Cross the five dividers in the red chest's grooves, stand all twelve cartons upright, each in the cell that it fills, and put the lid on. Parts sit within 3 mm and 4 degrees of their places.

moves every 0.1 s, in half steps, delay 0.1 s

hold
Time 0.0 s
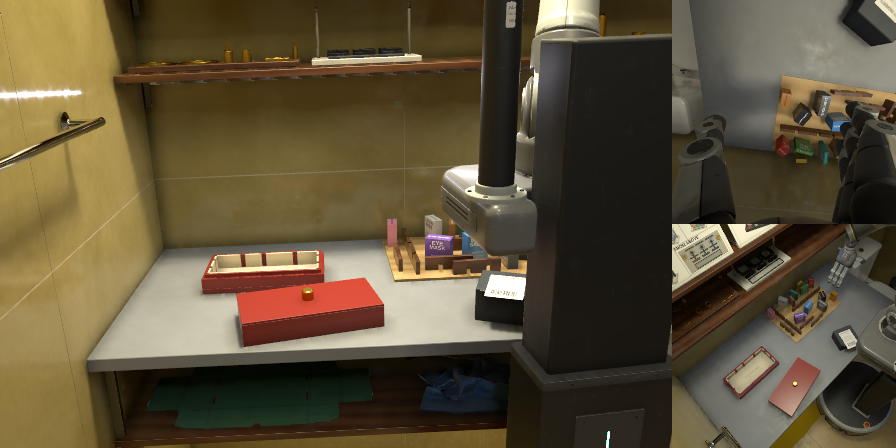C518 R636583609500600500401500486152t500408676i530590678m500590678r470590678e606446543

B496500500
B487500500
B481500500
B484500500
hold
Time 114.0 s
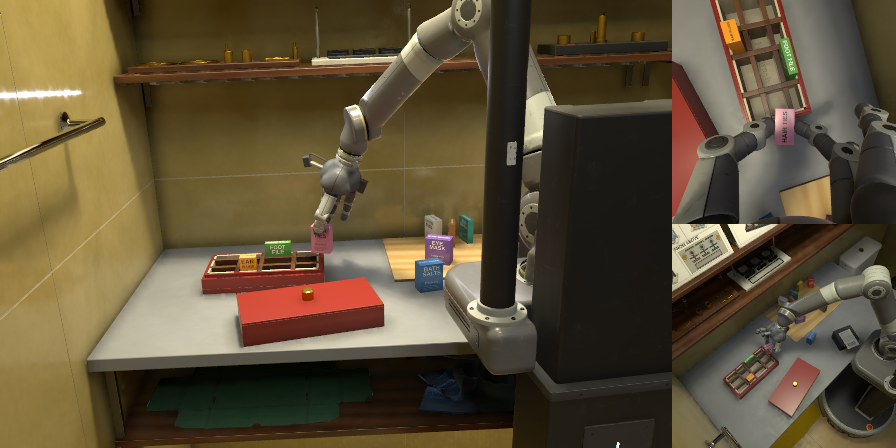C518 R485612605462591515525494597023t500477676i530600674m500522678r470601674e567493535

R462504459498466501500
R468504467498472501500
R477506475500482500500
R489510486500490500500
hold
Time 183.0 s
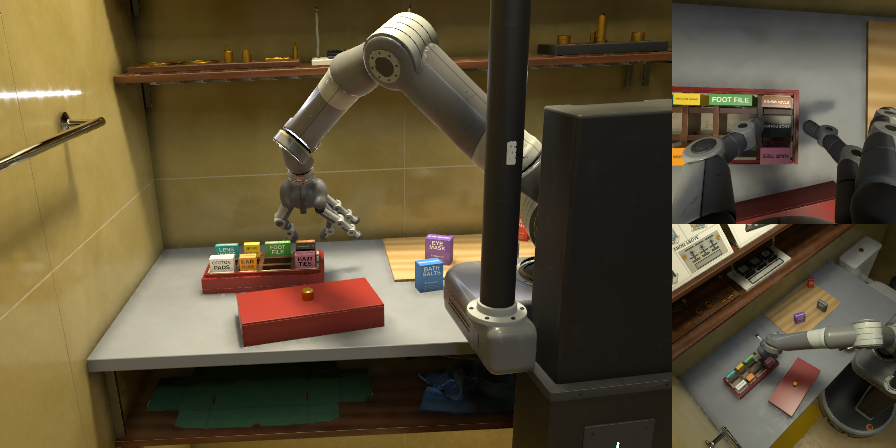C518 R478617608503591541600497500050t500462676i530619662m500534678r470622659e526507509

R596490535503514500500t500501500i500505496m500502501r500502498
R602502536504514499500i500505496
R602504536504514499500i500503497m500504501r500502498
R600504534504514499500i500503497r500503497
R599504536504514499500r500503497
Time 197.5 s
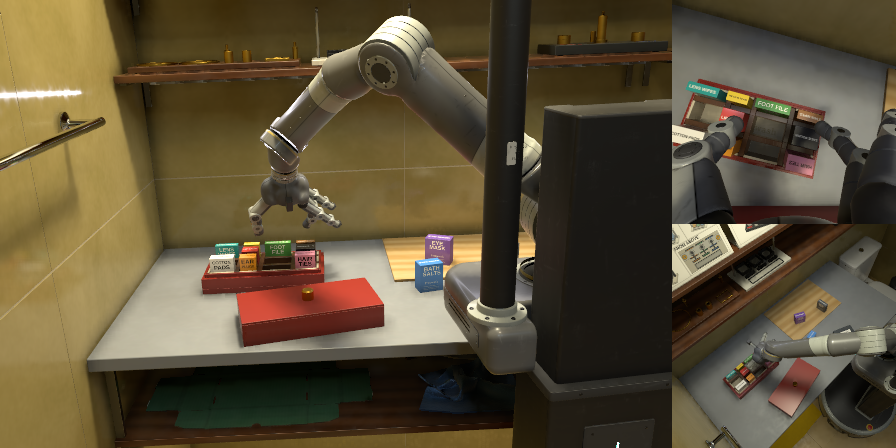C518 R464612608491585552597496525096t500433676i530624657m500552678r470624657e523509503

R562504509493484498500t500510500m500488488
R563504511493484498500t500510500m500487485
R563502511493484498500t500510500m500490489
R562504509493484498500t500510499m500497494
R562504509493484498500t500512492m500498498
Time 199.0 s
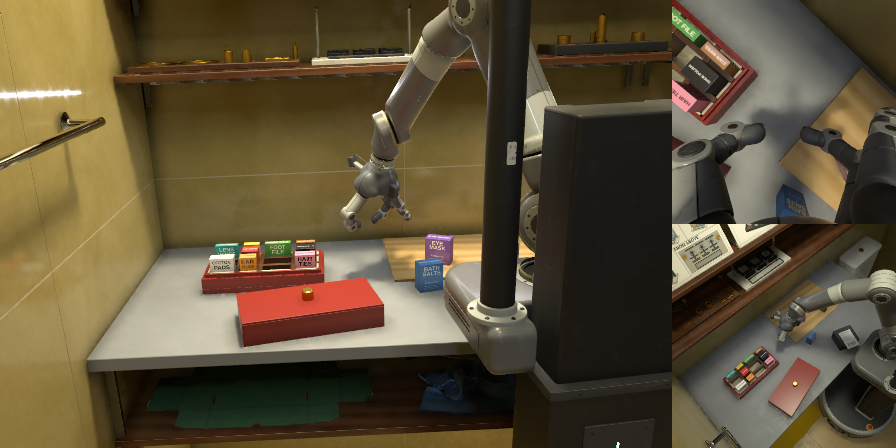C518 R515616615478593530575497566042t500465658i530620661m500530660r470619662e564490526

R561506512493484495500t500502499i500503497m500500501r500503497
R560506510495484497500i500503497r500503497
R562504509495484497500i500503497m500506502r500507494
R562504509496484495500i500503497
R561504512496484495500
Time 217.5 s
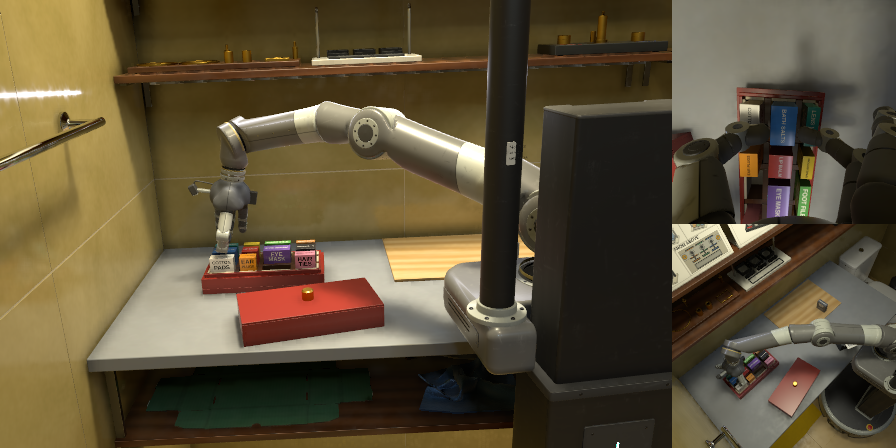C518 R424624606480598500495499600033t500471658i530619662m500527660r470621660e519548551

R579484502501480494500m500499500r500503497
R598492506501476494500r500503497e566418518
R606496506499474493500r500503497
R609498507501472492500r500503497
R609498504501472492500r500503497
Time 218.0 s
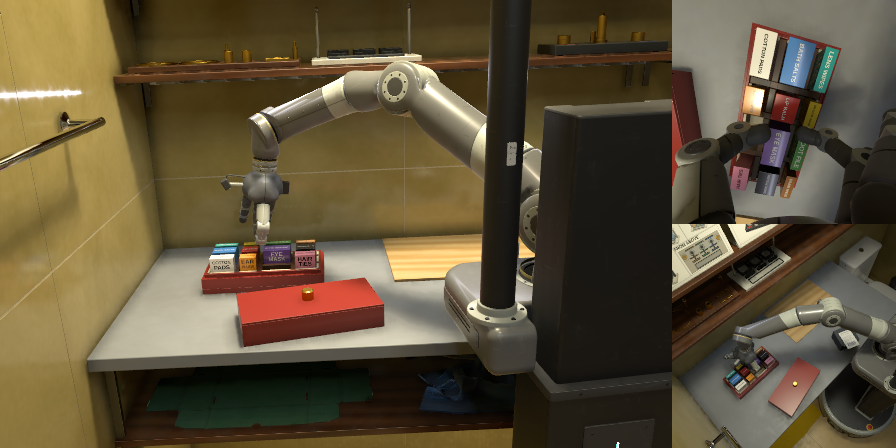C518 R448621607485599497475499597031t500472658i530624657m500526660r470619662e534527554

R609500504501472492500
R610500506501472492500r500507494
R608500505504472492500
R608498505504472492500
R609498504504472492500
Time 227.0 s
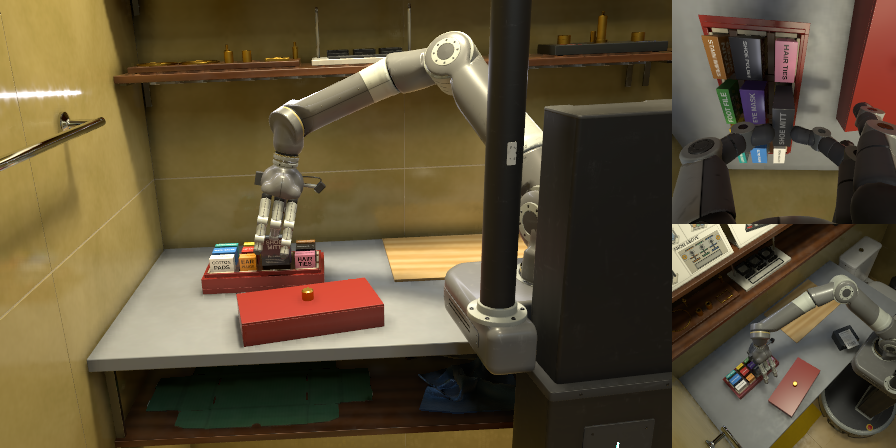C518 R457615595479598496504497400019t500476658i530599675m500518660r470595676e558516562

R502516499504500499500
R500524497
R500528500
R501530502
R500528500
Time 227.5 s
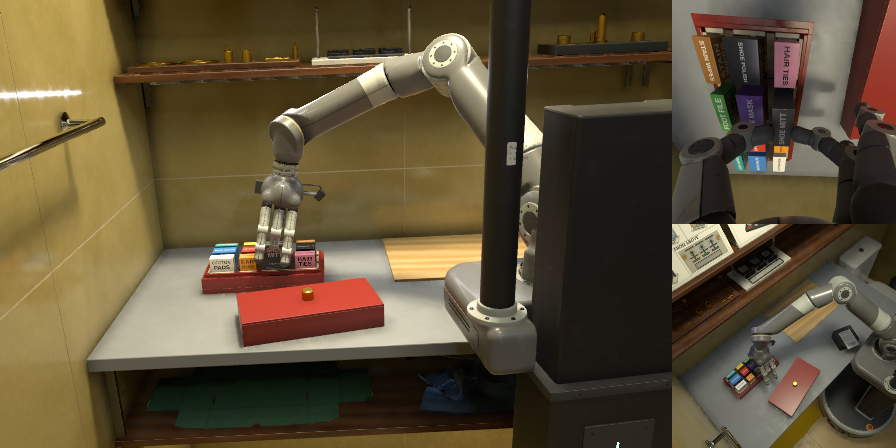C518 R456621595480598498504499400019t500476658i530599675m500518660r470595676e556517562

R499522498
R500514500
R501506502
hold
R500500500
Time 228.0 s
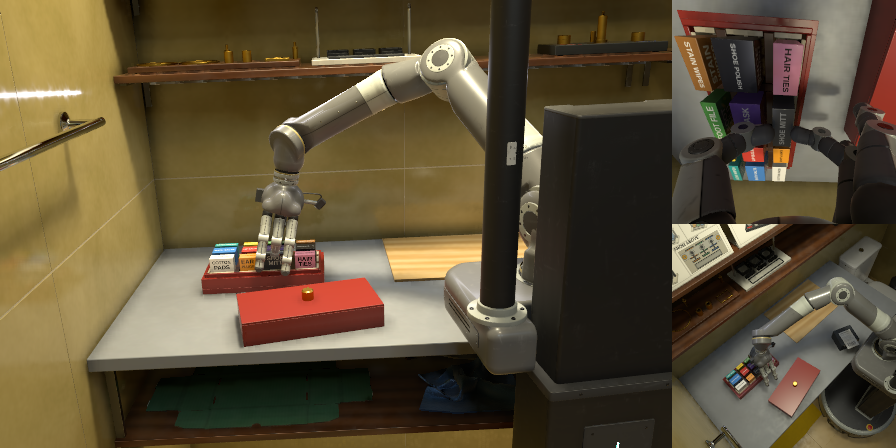C518 R456625595480598498504499400019t500476658i530599675m500518660r470595676e556519563

hold
Rt500505497m500493497
Rt500502499m500497499
R500502500t500499500m500501500
Rt500497500m500502500
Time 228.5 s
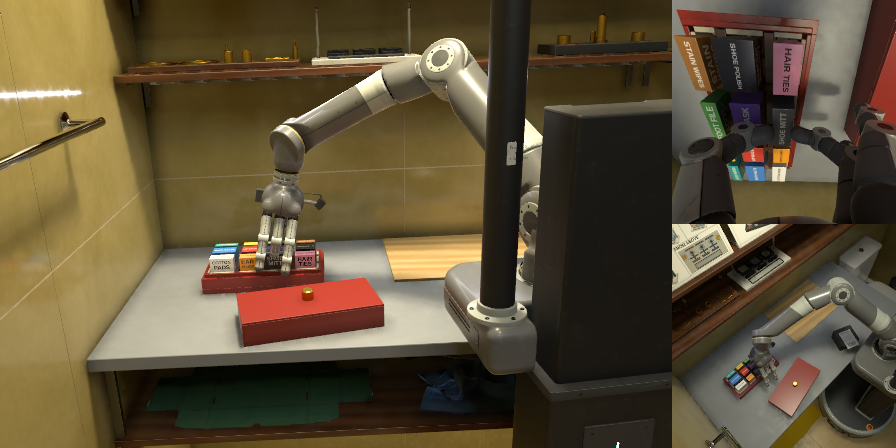C518 R456625595480598498504499400019t500476658i530599675m500518661r470595676e556519563

Rt500496500m500504500
Ri500507496m500506500r500508496
Rt500499500i500514491r500517491
Ri500515490r500519489
R500496500i500515490m500501500r500516489
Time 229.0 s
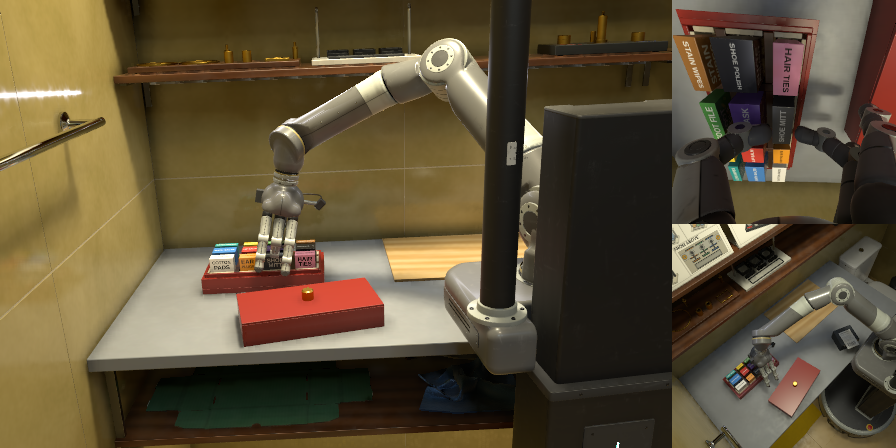C518 R456626595480598498504499400028t500473658i530607670m500524661r470606671e555520563

R500484500i500514490r500511491
R502470499i500510492r500510491
R502456499r500508494
R500448500i500504497
R500456500i500504496
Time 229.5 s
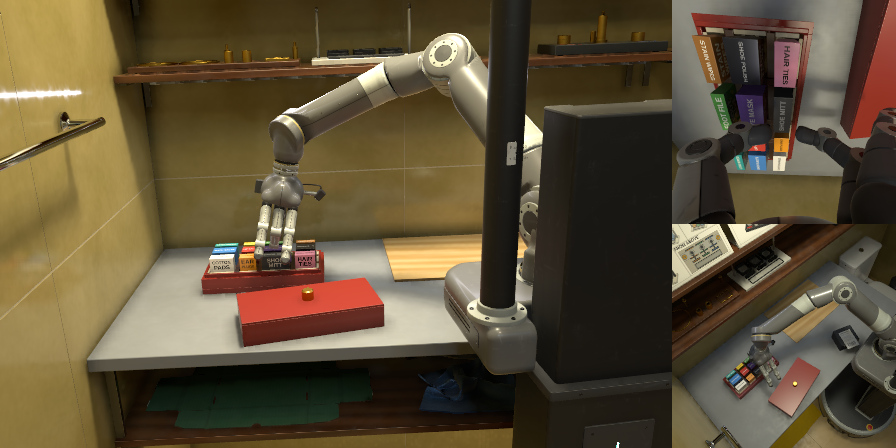C518 R456618595479598498504499400028t500473658i530621660m500524661r470624658e557517562

R500470500i500503497
R500486500
hold
hold
Rr500500499
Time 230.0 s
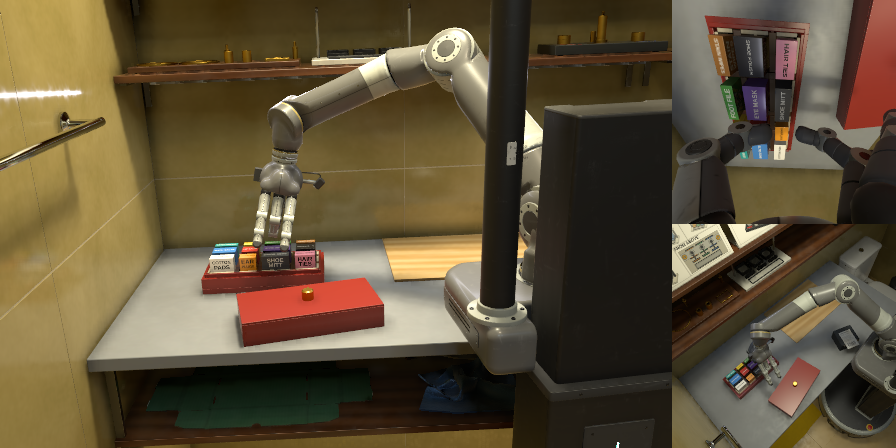C518 R456613595480598498504499400028t500473658i530625657m500524661r470624657e557515560

Rt500493508m500507507
Rt500474518m500528517r500501499
Rt500450520m500551519
Rt500444511m500556510
Rt500460502m500539501
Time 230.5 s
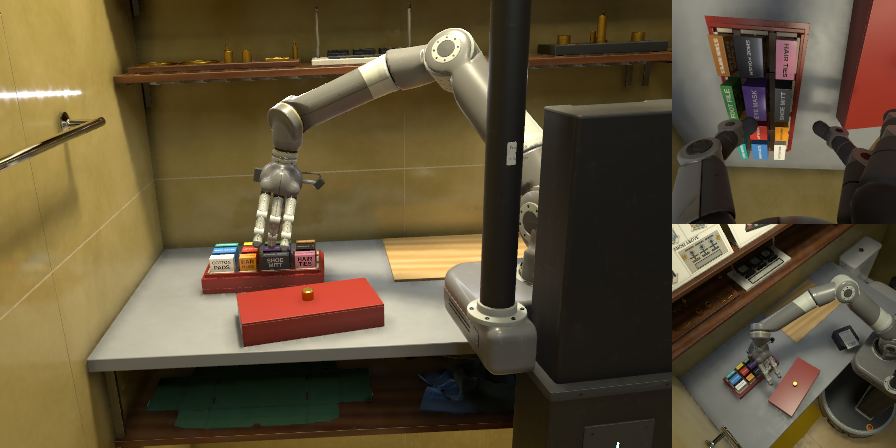C518 R456613595480598498504499400097t500441679i530625657m500561680r470625656e557515560

Rt500479497m500519497
Rt500489497
Rt500494498
Rt500501499m500497500
R503500497500502500500t500511500m500489500
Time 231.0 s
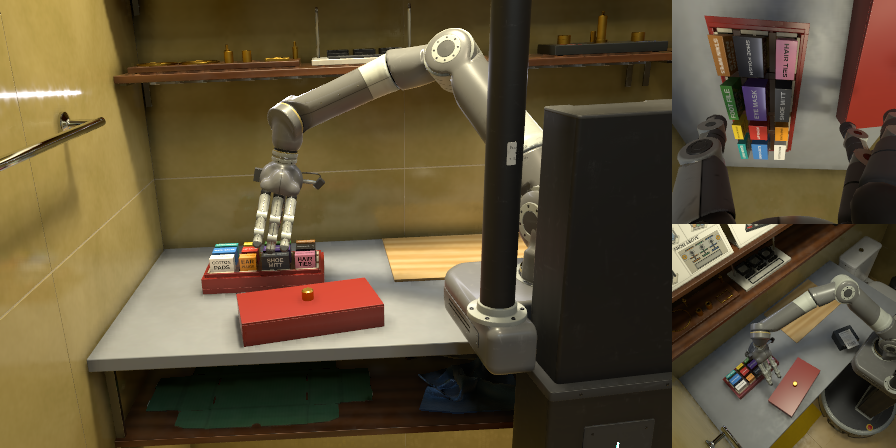C518 R456613595480598498504499400152t500408676i530625657m500590678r470625657e557515560

R503500495500506500500t500511499
R504500489500508500500t500510499m500490499
R506502485500510500500t500508499m500490499
R509502482500514500500t500507500m500489500
R511502478499518498500t500506500m500489500
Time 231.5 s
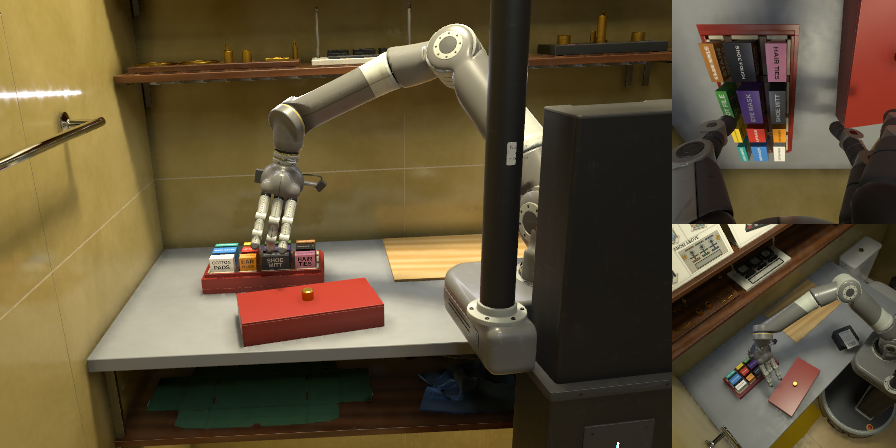C518 R457613592480598500497499400127t500423676i530625657m500573678r470625657e558513558

R511502476499518498500t500506500m500488500
R513504474500518500500t500507500m500489500
R514504476500520500500t500508500m500488500
R511502476500520500500t500508499m500488500
R511504476499520498500t500509500m500488500
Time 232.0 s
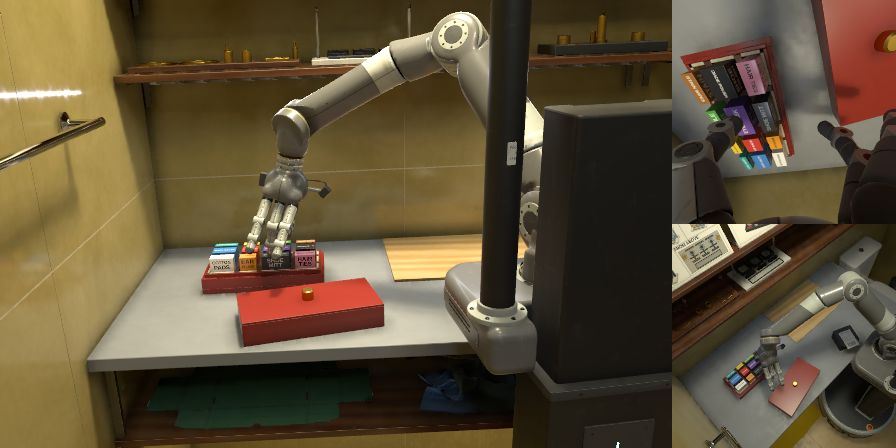C518 R461614586480598503478499402100t500432676i530625657m500556678r470625657e559507553

R511504476497520500500t500509500m500488500
R511502476498518501500t500509500m500488500
R511502476500518500500t500509500m500488500
R513504474499520498500t500509500m500488500
R511504476499520498500t500509500m500490500
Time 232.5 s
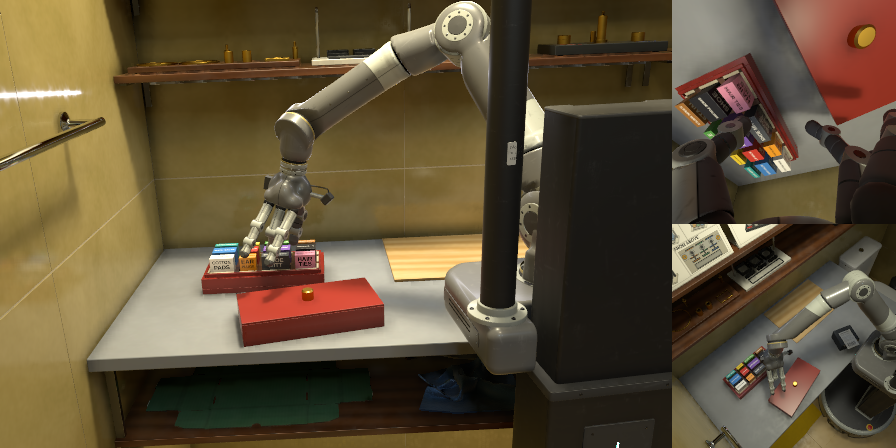C518 R463615579481598506460498408071t500444676i530625657m500538678r470625657e560503548

R511504476499518498500t500511500m500495500
R511502476500520500500t500512500m500496500
R514504476500520500500t500512500m500498500
R513502474500518500500t500512500
R511504476497518500500t500502499m500496499
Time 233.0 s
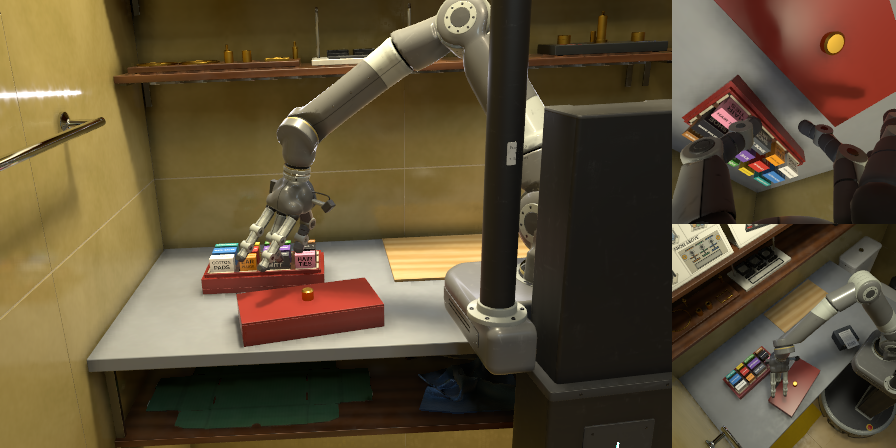C518 R467616572483598509444497417048t500459676i530625657m500530678r470625657e560499541

R511504476497520500500t500509498i500496504m500485496r500495504
R511502476500520500500t500506500i500501500m500501500r500499500
R513502474500520500500t500509499i500497502m500492498r500497502
R512504477500520500500t500503501i500501499m500508502r500503498
R512506477499518498500i500502498r500502499
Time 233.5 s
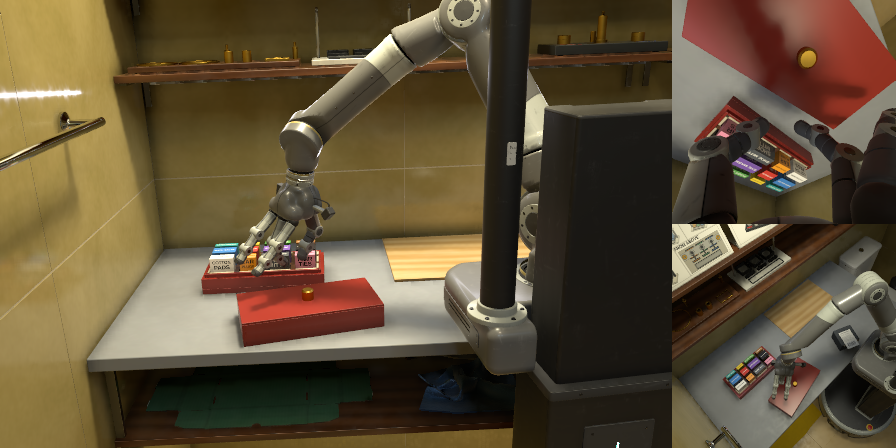C518 R470617565484598511429496430031t500469675i530622660m500523677r470622658e560495535

R511504476499518498500i500503497r500502499
R510502474500520500500t500499500i500504496
R511502476498520501500i500504496
R511504476498520501500
R512504477500520500500
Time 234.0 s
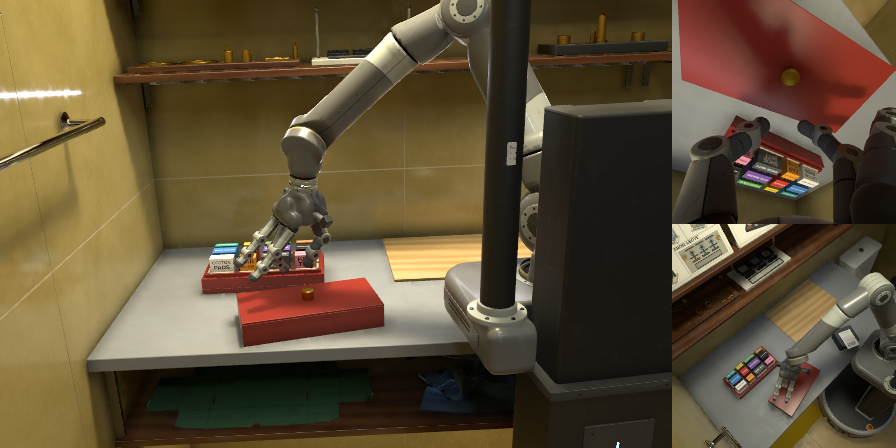C518 R473618559486598513417496444038t500468676i530621660m500529678r470625657e560493530

R513504474499518498500
R511502476500520500500
R511502476500520500500
R511504476498518501500
R511504478498518501500
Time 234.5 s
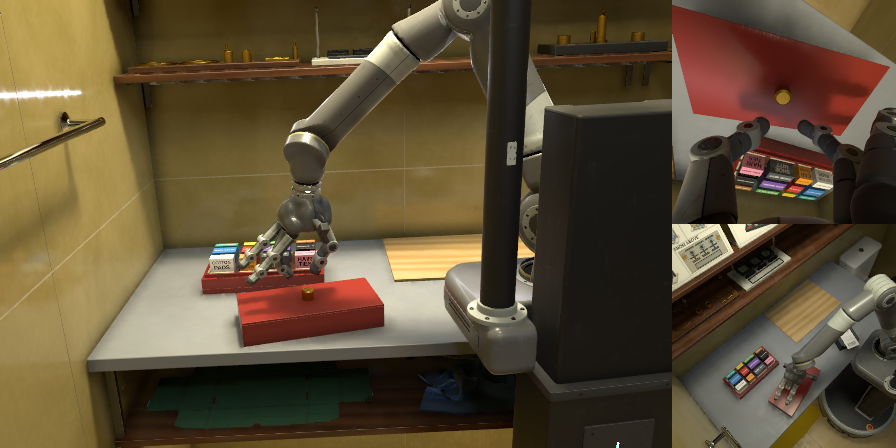C518 R476619552489598515408495461038t500468676i530621660m500529678r470624657e559491524

R510504481500516500500
R506502482500512500500
R506502488499510498500
R507502489499510498500
R504502492
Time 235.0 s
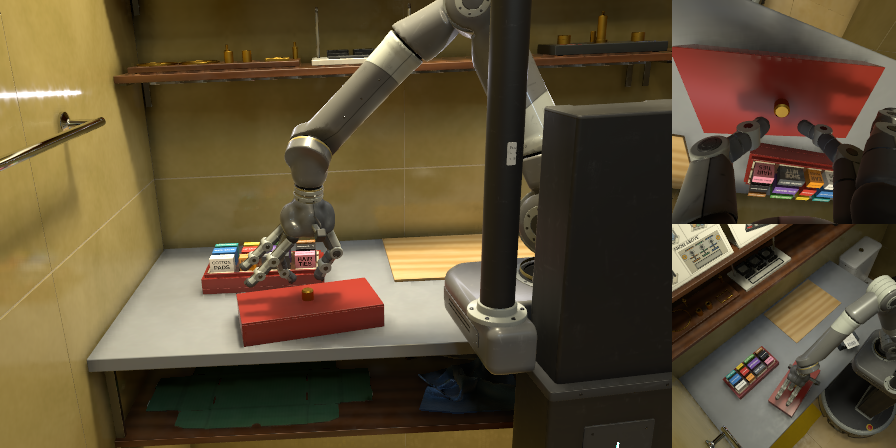C518 R478620547491598516404495473038t500468676i530621660m500529678r470624657e559490521

R502500493500504500500
hold
hold
R500500500
hold
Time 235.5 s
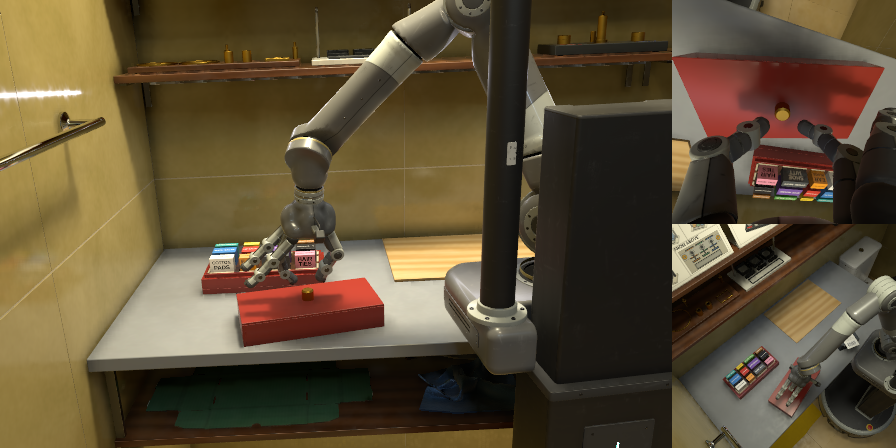C518 R478620546491598516403495476038t500468676i530621660m500529678r470624657e559490520

R500502500
R501510502
R503520503498498501500
R501530502
R501532502t500504500i500504497m500496500
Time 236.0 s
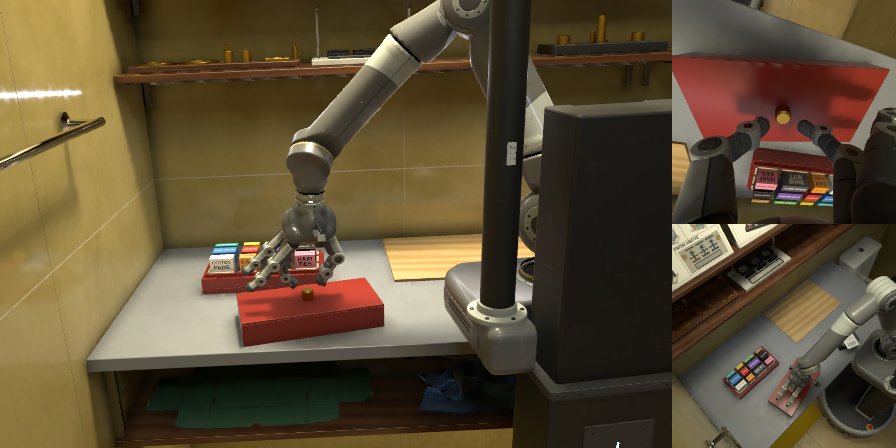C518 R478624547491598515403494475038t500468676i530621660m500529678r470624657e558490521

R500526500t500505500m500495500
R500518500t500505500m500495500
R502510499t500505500m500495500
Rt500505500m500495500
Rt500505500m500495500
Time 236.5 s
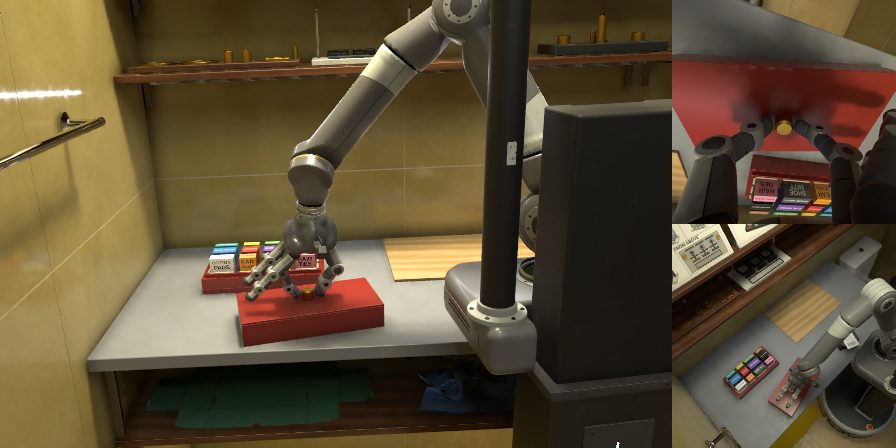C518 R478629547491598515403494475028t500473676i530625657m500524678r470624657e555492524

Rt500505500m500499500
Rt500504499i500499500m500494498
Rt500512496i500495504m500479492r500497503
R500498500t500520491i500493506m500466484r500493506
R500486500t500523489i500492506m500463481r500490508
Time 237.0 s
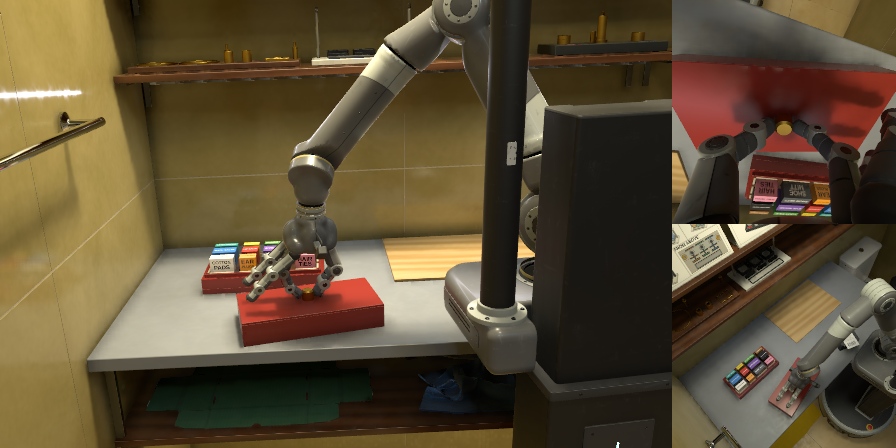C518 R478629547491598515403495475021t500477676i530622659m500521678r470623658e555492523

R500468503t500520492i500492506m500470486
R491448515501502502500i500492506r500492506
R484434531500504500500t500521491i500492505m500467484r500492505
R475426549500506500500t500524490i500492505m500463482r500492505
R467426561500506500500i500492505r500492505
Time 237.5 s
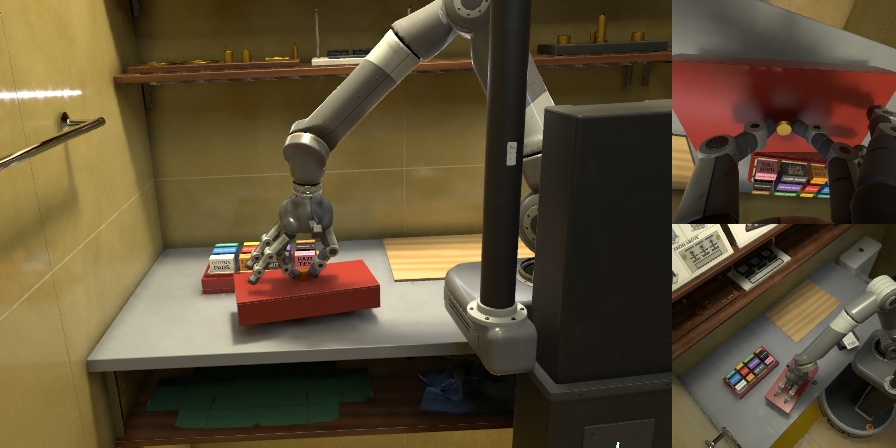C518 R476617551491598515403494477019t500477675i530610668m500520678r470610669e559490522

R463430569500506500500i500492505r500492505
R461438573500508500500i500492505r500492504
R458454578500508500500i500491504
R455476584500508500500
R451496589501508502500i500495502r500496502
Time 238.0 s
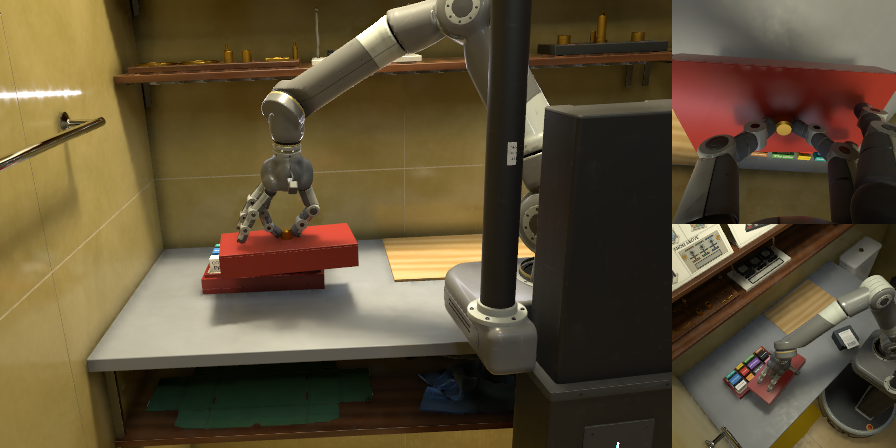C518 R466601571492598516401494484019t500477675i530597675m500520678r470599674e557493528

R451506592503510500500
R452508590503510500500
R453508588501508502500
R458506578501508502500
R466504566501506502500
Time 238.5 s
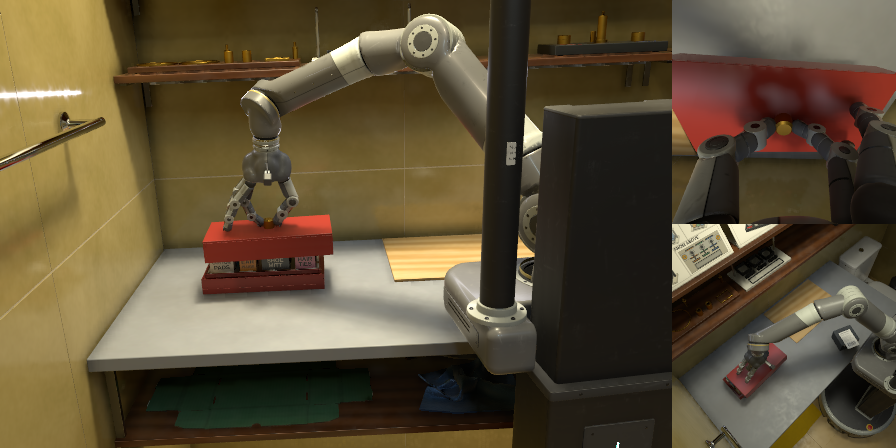C518 R453603596494598516400495492019t500477675i530594676m500520678r470595676e544507541

R476504543501504502500
R486504527
R493502511
hold
R502498499501500502500
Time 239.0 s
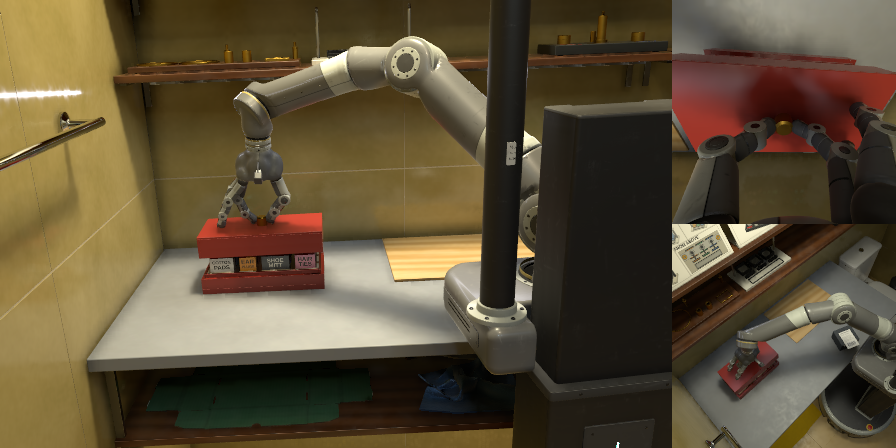C518 R448605605494598517400495495019t500477675i530594676m500520678r470595676e537517547

hold
hold
R499510498
R499524498
R499538498
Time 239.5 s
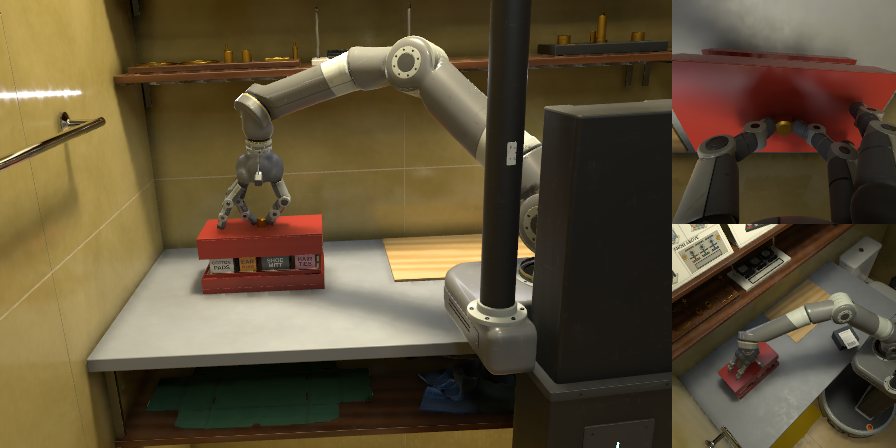C518 R448607605494598517400494495019t500477675i530594676m500520678r470595676e537516547

R502542499
R502538499501498502500
R501530502
R502522499
R502516499
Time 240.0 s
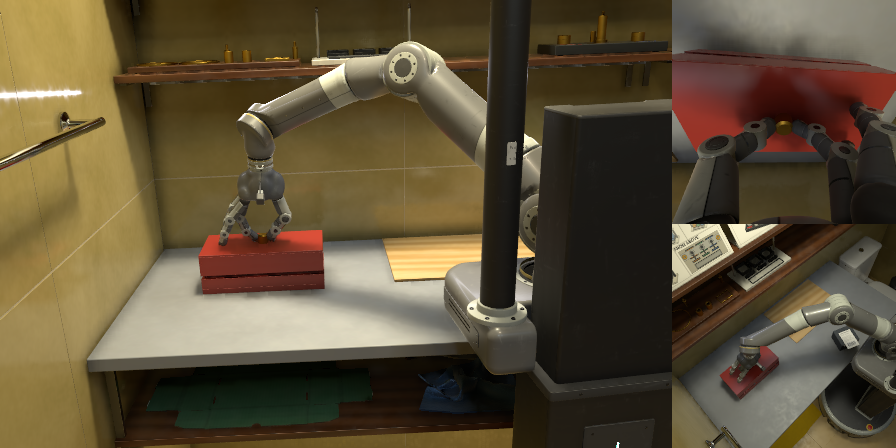C518 R448617605493598518400494494019t500477675i530594676m500520678r470595676e536519548

hold
hold
hold
hold
R500500500t500512496m500480493
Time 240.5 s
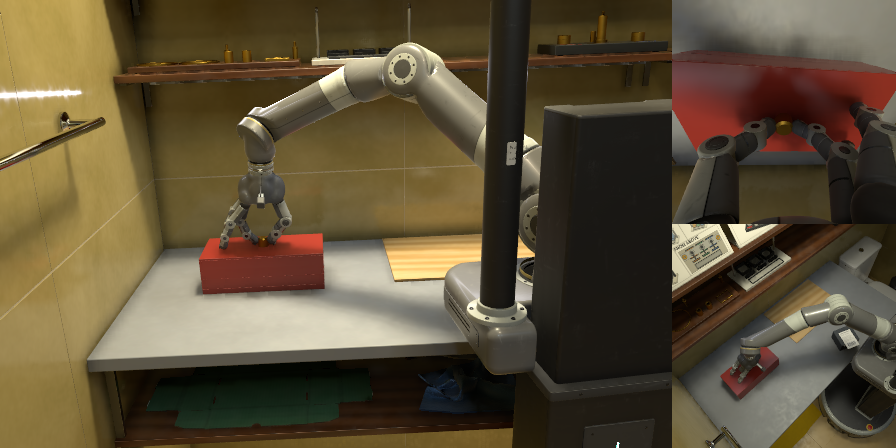C518 R448618605493598518400494494019t500477675i530594676m500520678r470595676e536519549

Rt500500499m500499500
Rt500498500m500501500
Rt500497500m500502500
Rt500497500m500503500
Rt500497500m500503500
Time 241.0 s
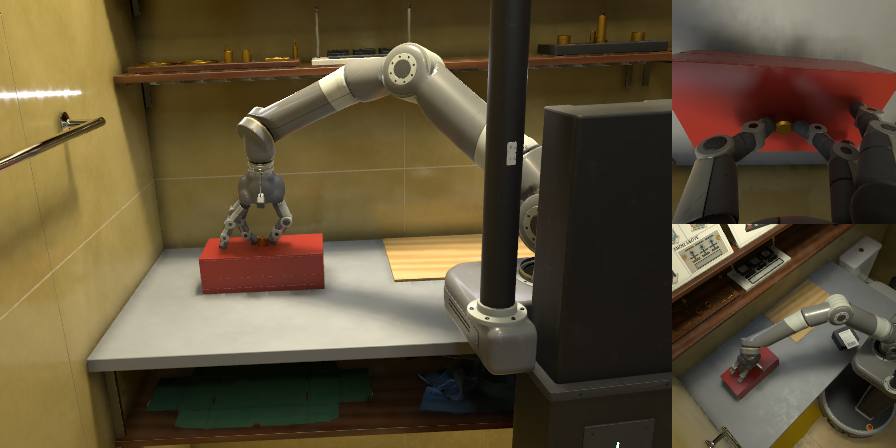C518 R448618605493598518400494494025t500475675i530594676m500522679r470595676e536519549

Rt500497500
Rt500497500
Rt500497500
Rt500497500
R500492500t500489500i500514493m500509499r500513493
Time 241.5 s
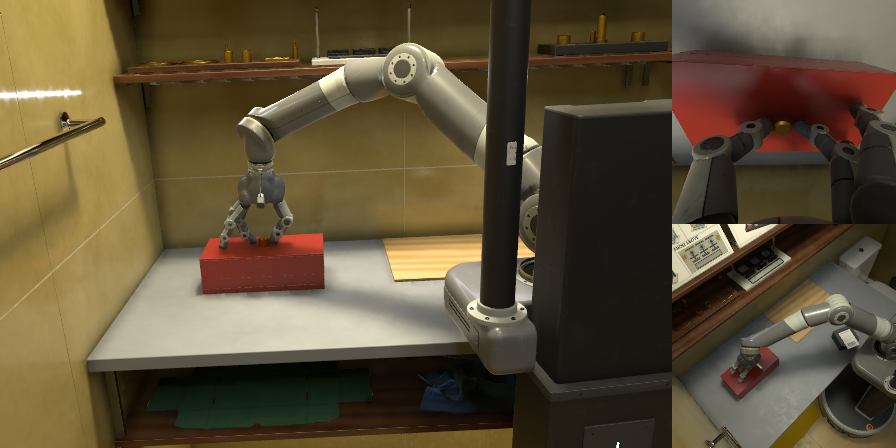C518 R448618605493598518400494494030t500472675i530594676m500525679r470595676e536520549

R500478500t500480500i500520489m500516499r500518490
R503454497t500485501i500520488m500514500r500523486
R508434494t500493500i500517488m500509500r500516489
R515428490i500512491r500512491
R523434484t500501500i500508493
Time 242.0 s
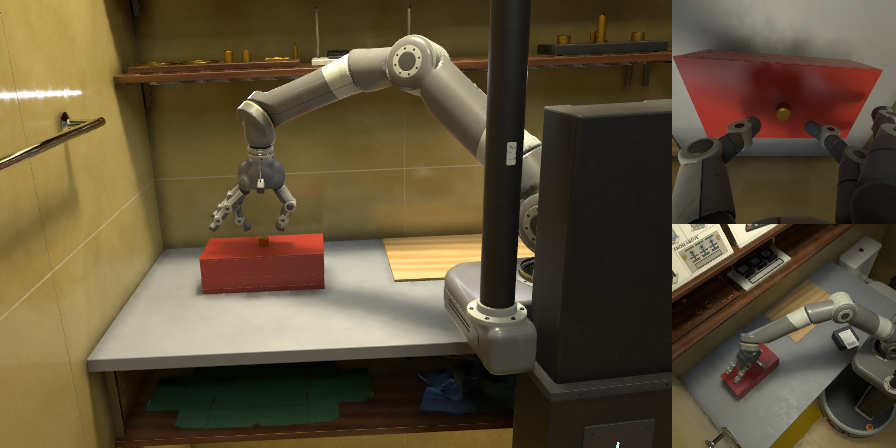C518 R449609604493598518400494494060t500456676i530616664m500539678r470618663e538516547

R525450483i500504496r500504497
R521466485i500502498r500503497
R514482491
hold
hold
